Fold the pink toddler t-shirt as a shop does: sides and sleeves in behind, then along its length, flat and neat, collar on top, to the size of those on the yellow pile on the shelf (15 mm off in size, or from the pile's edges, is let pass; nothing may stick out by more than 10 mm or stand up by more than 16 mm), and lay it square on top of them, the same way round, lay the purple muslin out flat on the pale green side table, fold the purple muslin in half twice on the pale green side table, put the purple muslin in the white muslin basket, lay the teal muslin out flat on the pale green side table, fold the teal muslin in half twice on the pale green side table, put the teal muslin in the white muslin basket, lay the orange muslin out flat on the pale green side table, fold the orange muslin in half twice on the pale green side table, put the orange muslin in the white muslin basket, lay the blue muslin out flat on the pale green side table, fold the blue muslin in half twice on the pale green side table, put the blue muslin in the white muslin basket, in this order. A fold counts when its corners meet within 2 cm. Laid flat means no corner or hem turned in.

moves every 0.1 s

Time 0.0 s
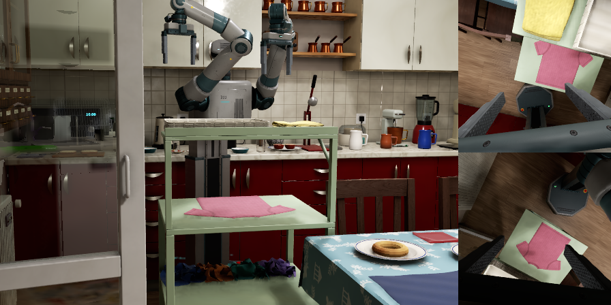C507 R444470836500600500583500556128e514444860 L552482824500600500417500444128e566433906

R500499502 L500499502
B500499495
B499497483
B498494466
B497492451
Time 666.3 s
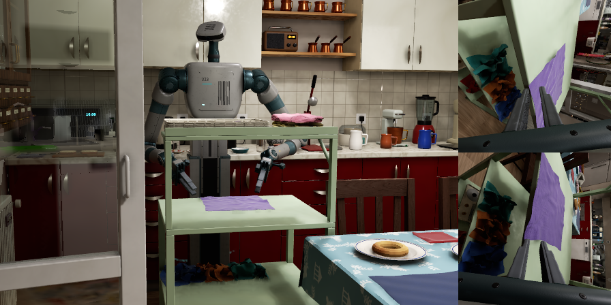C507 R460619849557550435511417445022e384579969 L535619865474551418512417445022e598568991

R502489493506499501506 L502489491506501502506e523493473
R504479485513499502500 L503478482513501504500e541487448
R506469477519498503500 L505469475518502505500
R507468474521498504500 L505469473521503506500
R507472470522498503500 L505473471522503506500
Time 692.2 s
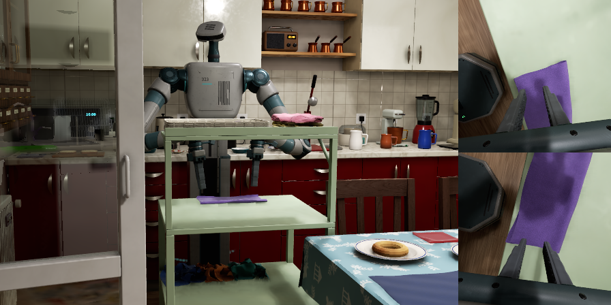C507 R470612831515598491531486406036e381561864 L529611846493598479508479402036e591572916

R504498486499483504500 L479496503491518490500
R504498486499483503500 L479496503491518490500
R504498486499483503500 L479496503491518491500e495497488
R504498486499483503500 L480496503492517491500
R504498486499483503500 L480496503492517491500
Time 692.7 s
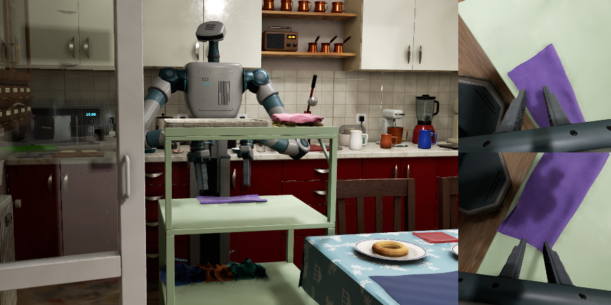C507 R472611825512599493553487416036e384556857 L521610846500595468480469407036e589572911

R504498486499483503500 L480496502491517490500
R503498485499483503500 L480496503491518490500
R503498486499483503500 L480496503491518490500
R503498486499483503500 L480496503492518491500
R503499488499482503500 L478497502492517490500
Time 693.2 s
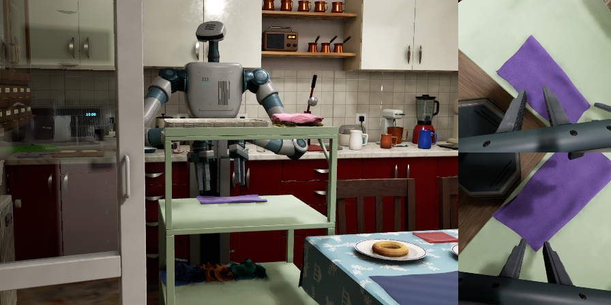C507 R473611819510599495572489432036e387552852 L513608847504590456454463420036e586572907

R503501491499480504500 L475500501493517488500e483497481
R503502494500478504500 L471502500494517486500e477498476
R502502495500476503500 L470503499495517485500e473497474
R502503496501476503500 L469504499496517485500e471498475
R501503497501476503500 L469503498496517485500e470497476
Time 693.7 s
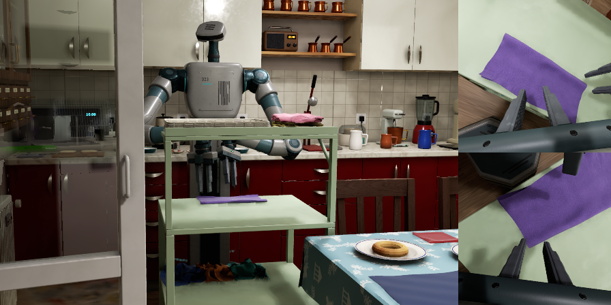C507 R474612815506600497590493457036e390548847 L502609847508585447430467437036e577571899

R502503497501477504500 L469504499495516485500e470496477
R501503497501477504500 L469503499495516485500
R502502496501477503500 L469504499495517485500
R502503497501476503500 L469503498495517485500
R502504497500477503500 L467507496496517486500
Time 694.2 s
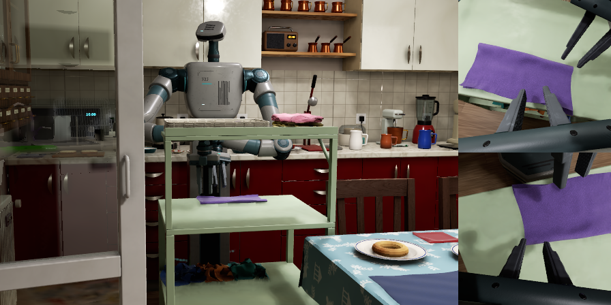C507 R475614814502600500599498488036e394544844 L489611846513578439412481457036e564570891

R501507500500479502500e507499497 L462511491498516486500e463494479
R500510502500480501500 L458516487499515487500e459493479
R499511503500481500500 L455519484499514487500e456492480
R499510503500484500500 L462516486499511490500e463493486
L476509491500507494500
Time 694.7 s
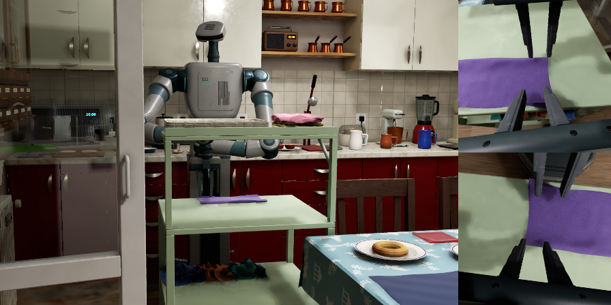C507 R474618814500600500599500516036e395544843 L473617840514574434403498476036e548567883

hold
hold
hold
R501499501
hold
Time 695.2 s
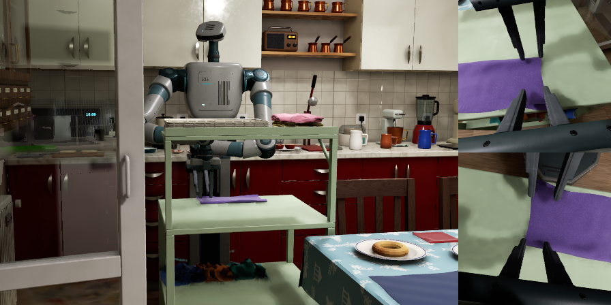C507 R475618814500600500598500520036e395544843 L470618839514574434402500479036e545567882

hold
hold
R501498502
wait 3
R501503501 L500501502
R501507501 L500503502500501500500
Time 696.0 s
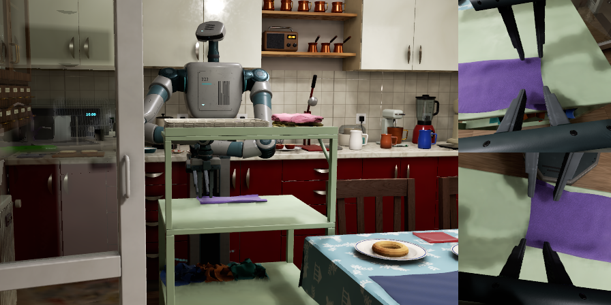C507 R475619814500600500598500520036e395544843 L470619839514574434402500479036e545567882

R502510501 L500505502
R502511501499500500500 L501506502
R501510501 L501506502
R501508501 L501505502
R501506501 L500505501
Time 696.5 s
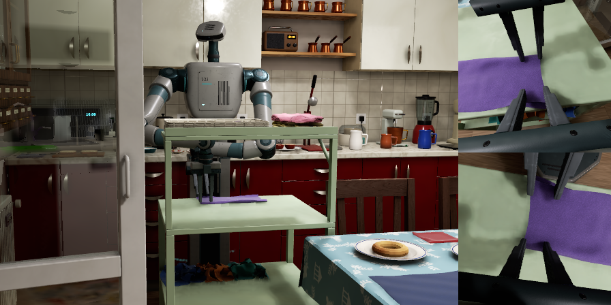C507 R475623814500600500598500520036e396546844 L470621840514574434402500480036e545567883

R501505501 L500505501
R501505501 L501505501
R500505501 L501505501
hold
hold
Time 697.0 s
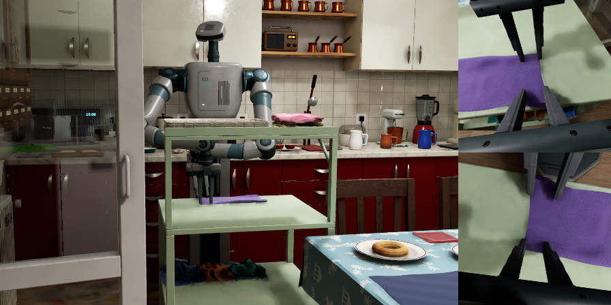C507 R475625814500600500598500520036e396546844 L470623840514574434402500480036e545568884

hold
R501501501500500500492 L501502501500500500492
hold
R501501501500500500492 L501502501501500500492
R501501501500500500492
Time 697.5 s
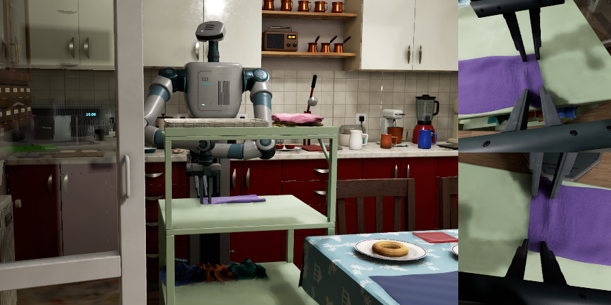C507 R475625814500600500598500520021e396546844 L470623840514574434402500480022e545568884

R501501501500500500492 L501502501501500500492
R501501501500500500492
R501501501500500500492 L501501501500500500493
hold
R501501501500500500496 L501502501501500500497
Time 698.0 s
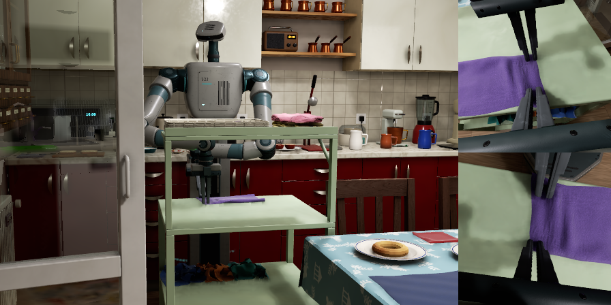C507 R475625814500600500598500520001e396546844 L470623840514574434402500480001e545568884

hold
R501501501500500500497
hold
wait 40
R502497502 L502498502500500502500
R504493502500500501500 L504494502
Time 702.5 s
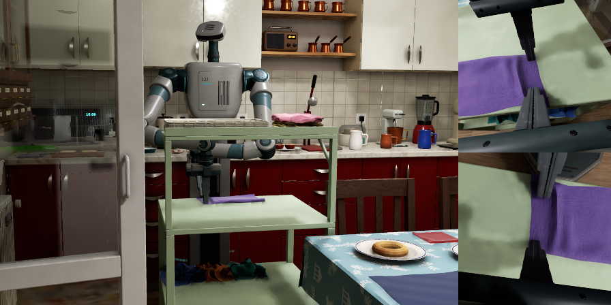C507 R475625814500600500598500520000e397546844 L470623840514574434402500480000e545568884

R506489502500500502500 L506490502500500503500
R508486502499499503500 L508487501500500503500e514495496
R507486503499499503500 L508487502499500504500e515495496
R507486503499500504500 L508487502499500504500
R507487502 L507488502499500504500
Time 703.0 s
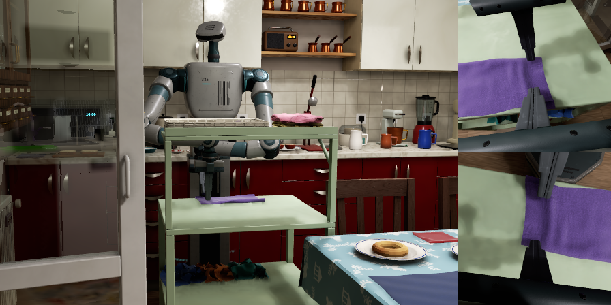C507 R477620814496600499598504521000e400545842 L473619840510574434402495480000e550567883

R506491502 L506491501
R504495502500500501500 L504495501500500501500
hold
R500499501
R500499501500500500536 L500499501500500500536
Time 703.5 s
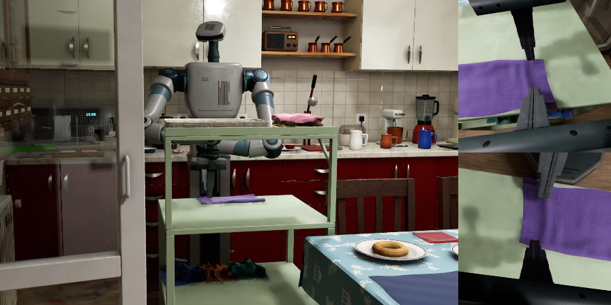C507 R479618815495600499598506520000e402544841 L474617840508575434402493480000e553567883

R499501503502500500500 L499501499500500499500
R497503506506500499500 L497503497500500498500
R495505508509500499500 L495506496500500497500
R493505509510500499500 L494507495500500496500
R493505510510501499500 L494507495500500496500
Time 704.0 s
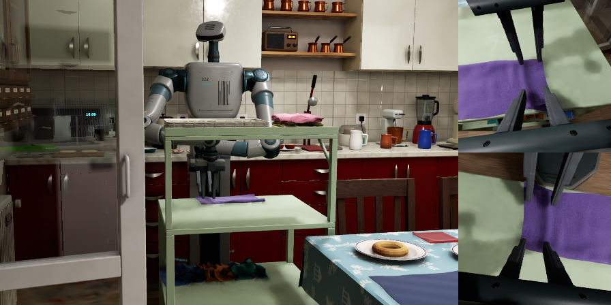C507 R477620816495600507598503521036e401544841 L473618839511574434402496480036e550567883

R494505510510501499500 L495507495501500496500
R496504508508501499500 L496505496
R498502505505500499500
hold
hold
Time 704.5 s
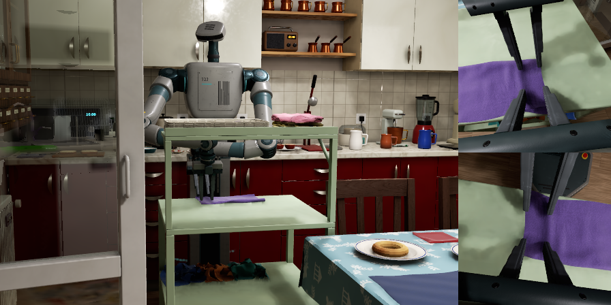C507 R475621819497599517598500520036e400545842 L471620837513575435402500480036e547567882

hold
hold
hold
hold
L501500501
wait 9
R500501502 L501500501
R500503502500500501500 L501501501
R500505502 L501503501
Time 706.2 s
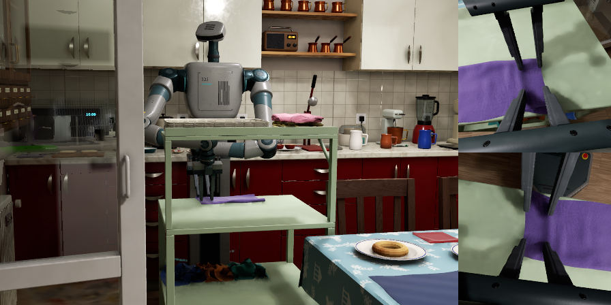C507 R475622819497599517598500520036e400545842 L471621837513575435402500480036e547567882

R501505501 L500503501
R501505501 L500503501
R500505501 L500503501499500500500
R500505501 L500503501
R500504501 L500503502
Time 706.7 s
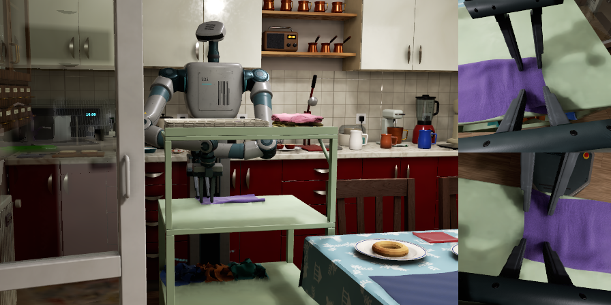C507 R475624819496598517598500520036e401546842 L471623837513574434402500480036e546567883

L500502501
hold
L501501501
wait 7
R501504501501500499500 L501503501501500500500
R501505501 L501504501
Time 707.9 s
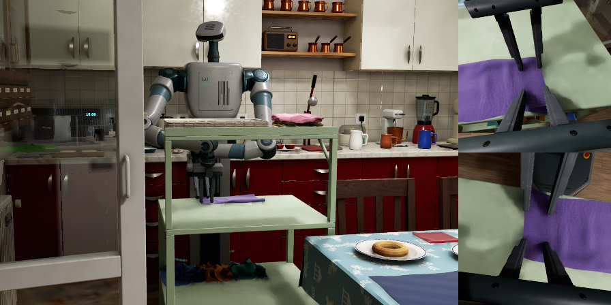C507 R475624819496599517598500520036e402546842 L471623837513574434402500480036e546568883

hold
hold
hold
hold
L501504501502500500500
hold
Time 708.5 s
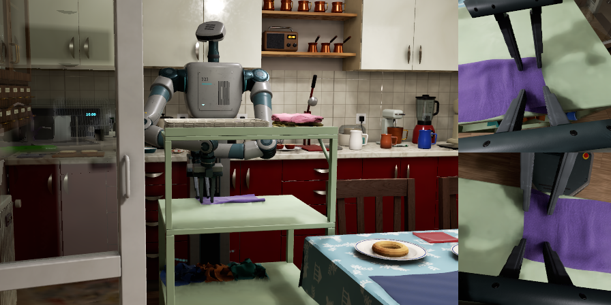C507 R476624819496598517598500520036e402546842 L471623837513574434402500480036e546568883

hold
hold
R500505501500500499492 L501504501501500500492
hold
R500505502500500499492 L501504501501500500492
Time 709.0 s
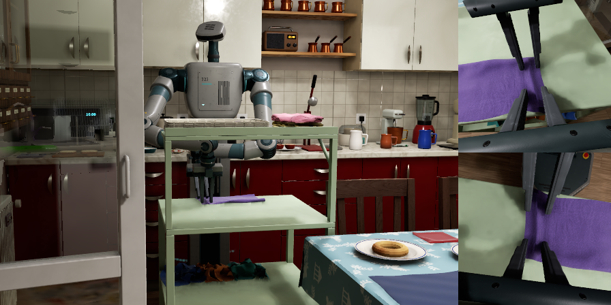C507 R475624819496598517598500520022e402546842 L471623837513574434402500480022e546568883

hold
R501505502501500499492 L501504501501500500492
hold
R501505502501500499494 L502504501501499499494
hold
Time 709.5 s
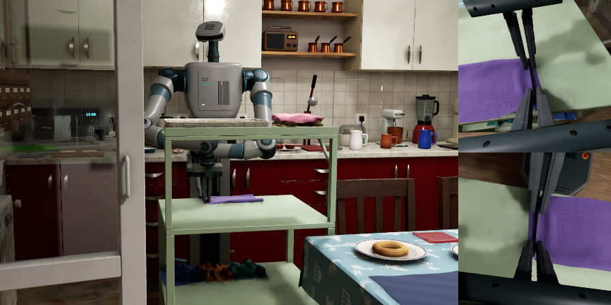C507 R476624819497598517598500520009e402546842 L471623837514574434402500480009e546568883

R500505502500500499497 L502504501501500500496
L502504501501500500500
R500505502500500500497 L502504502501500500497
Le500498498
hold
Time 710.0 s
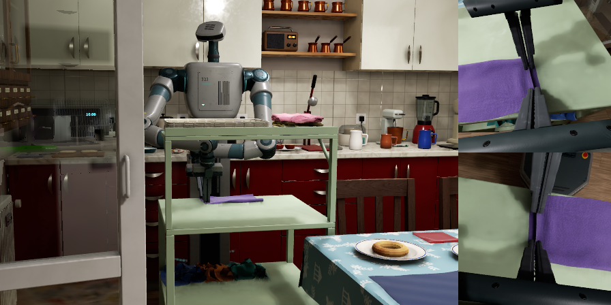C507 R476624819497599517598499520003e401546842 L471623837514574434402500480002e546568883

hold
hold
R501501502 L504501502
R502497503500500501500 L505497502501500501500
R503493503500500502500 L506493502501500502500
R504489503500500503500 L506489502
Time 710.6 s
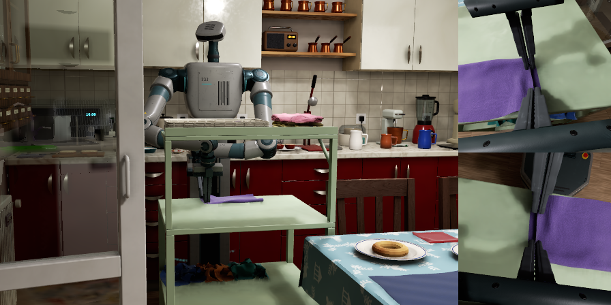C507 R476624819496598517598500520003e402546842 L472622837513575435402499480002e547567883

R505486503 L505486502500500502500
R505486503500499503500 L505486503500500502500
R506486502499500503500 L507485502500500503500
R509485502499500504500 L509485502499500504500
R511484502499500505500 L512484502499500504500
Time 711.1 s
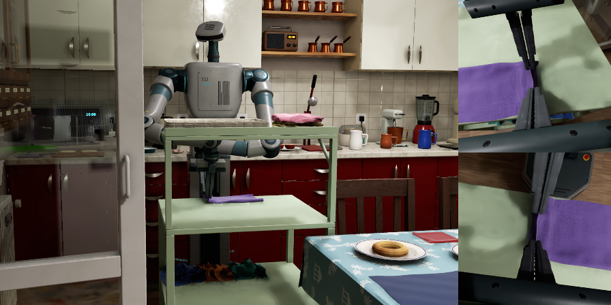C507 R478619820492598517598504520003e405543840 L474617838510575435402496480002e551566882

R512484502499500505500 L512485502499500504500e519495498
R509488502 L509489502499500503500e513495497
L505494501
hold
hold
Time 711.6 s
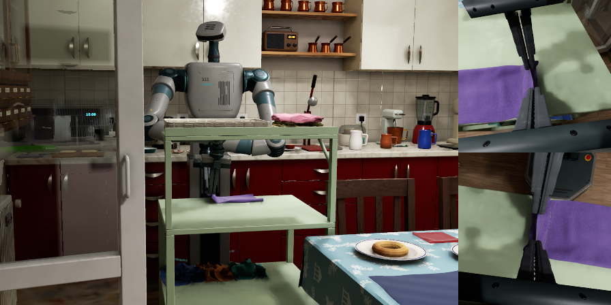C507 R481615820488598516598509520003e409542838 L477613838507575434402492480002e556565882

hold
hold
R508492502499500502500 L508492503499500503500
R516485504499500505500 L516485504498500505500
R523479505498499507500 L523479505497500507500
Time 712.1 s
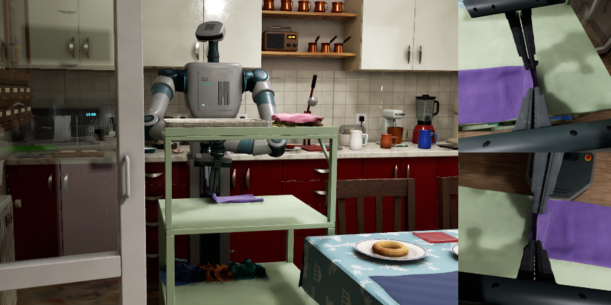C507 R483613820487598515597510520003e412541837 L478611838506575434403490480002e559565882

R526478506498499508500e537479487 L526479506497500508500
R526482506498500507500e537474486 L526483506497500507500
R525486505498500507500e537471486 L526487506498499507500
R524491505499500506500e538479491 L525491505498499506500
R524492505499500506500e539481494 L525492505499500506500
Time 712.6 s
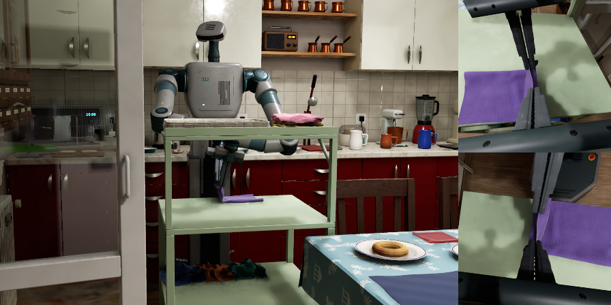C507 R493607822477596513596520520003e426532833 L489605840499573431404479480002e574563886

R524492506499500506500e539482496 L525493506499500506500
R524493506498500506500e540484498 L526494506499500506500
R525496506498500506500 L526498507498500506500
R525501506499500506500 L525501506498500506500e537491519
R525503506499500506500 L525504506498500506500e537491520
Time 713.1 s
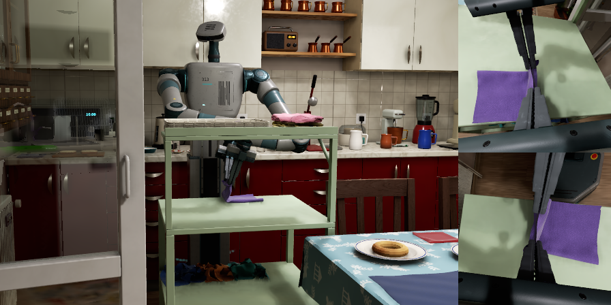C507 R503605824468594512594529520003e442527832 L499603842493571430406471481002e588560893

R525505506498500506500 L525505506499500506500e536490521
R524505506498500506500 L525506506499500506500e535490523
R523505505498500505500 L523505506499500506500
R516503504 L516503505
R509501503499500502500
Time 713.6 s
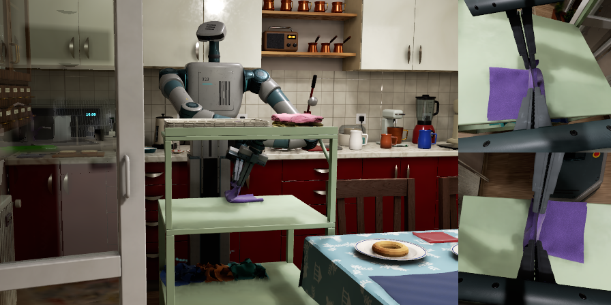C507 R513607826461591510591537519003e458527837 L509606844487569429409463481002e601557902

R502500501
hold
hold
hold
hold
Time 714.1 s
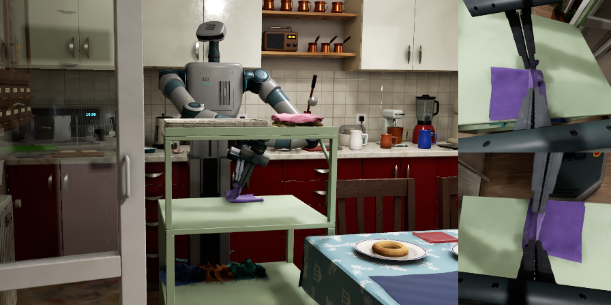C507 R514607826460591510591538519003e459527838 L510606844487569429409463481002e602556902

hold
hold
hold
R504503502500500499500 L503504501
R510507503 L507508502
R515511504 L512512503
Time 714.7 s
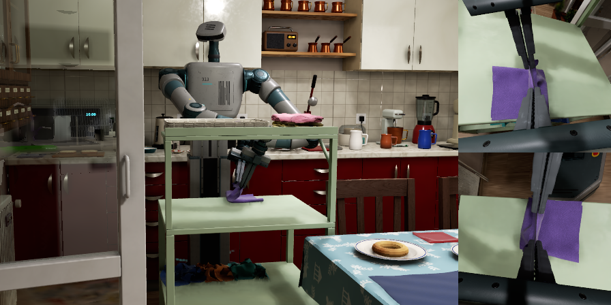C507 R516609826461591510591537519003e461527838 L511607844487569429409463481002e603556903

R516512503499500499500 L513512504500500499500
R516512504 L514512504
R515512503499499498500 L513512503500501499500
R514512503500499497500 L512513503500501498500e509495506
R513512503500500497500 L511513503
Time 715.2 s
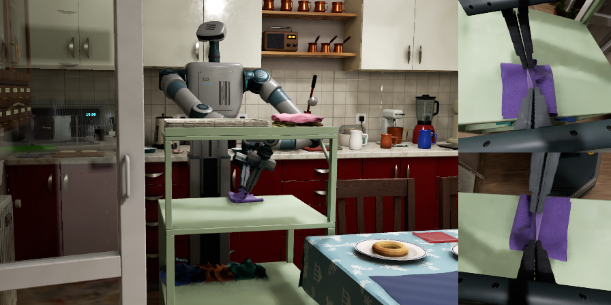C507 R522614827462592510591535519003e468529843 L517613845487569429408464482002e607556908

R512513503500500497500 L510513503501500497500
R512513503500500497500 L510513503501500497500
R511513503500500497500 L509513503501500497500
R511512503500500496500 L509512504501500497500
R507508503 L506509503
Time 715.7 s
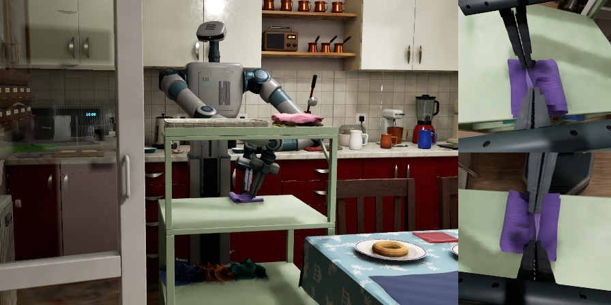C507 R527620828466593510593532519003e472531846 L521618846490570430407468481002e609555910

R503504502500500498500
hold
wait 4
R498498500
hold
hold
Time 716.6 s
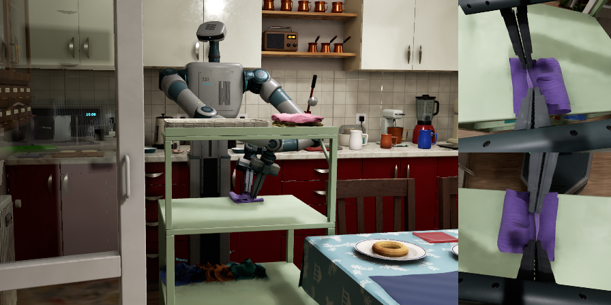C507 R528620828467594511593531519003e472532847 L522619846491571430407469481002e609555911

L499499501
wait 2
R500497501501500497540 L500496502500500497540
R501494501501500494540 L501493502501500493540
R500493501502500491540 L501491501502500490530e490498483
R499494501502500489517 L500493501502500488500e486499479
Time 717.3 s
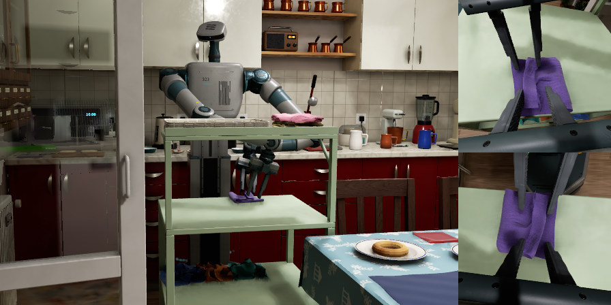C507 R528619828472595511595526520043e469532844 L523618847494572430405474481050e608555909

R498496501503500488500 L499495501503500487500
R499497501503500487500 L499497501503500486500
R499497501502501490500
L500498500501500494500
hold
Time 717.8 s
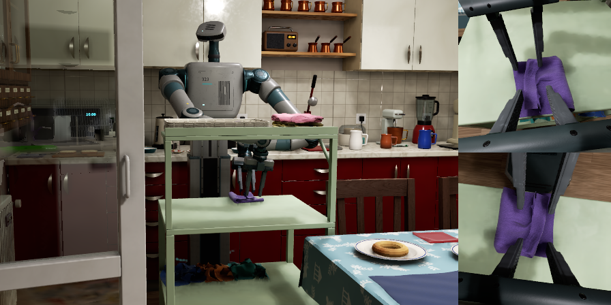C507 R528618828486598514597511520050e457533840 L523617847505574433403489480049e602556902

R500499502 L500499501
hold
hold
hold
hold
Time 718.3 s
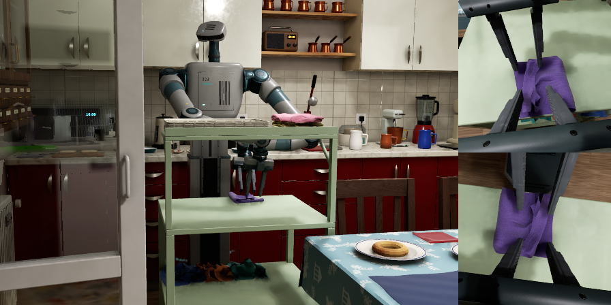C507 R528618829486598515597511520050e457533840 L523617847506574433402490480049e602556902

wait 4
L498499500
hold
hold
R501500501501499497500 L498502504501499497500
R503502501502499494500 L498504508501499494500
R504503501502499491500 L497507512502499492500
